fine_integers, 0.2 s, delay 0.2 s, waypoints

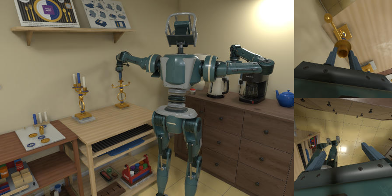R 300 -335 409, 0 0 -100, 0 -100 0, 110. L 326 735 311, 0 0 -100, -91 -42 0, 35. Base. Camera -1353 -444 696, 85 44 -28, 46 -89 -2
29960,-33496,40898,-31375,-12,-3,11000,32612,73484,31141,-26504,16860,-45,3540,0,0,0

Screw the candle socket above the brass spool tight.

29988,-33484,40908,-31412,9,9,11000,32698,73495,31241,-31227,3548,-53,3540,-40,22,-1
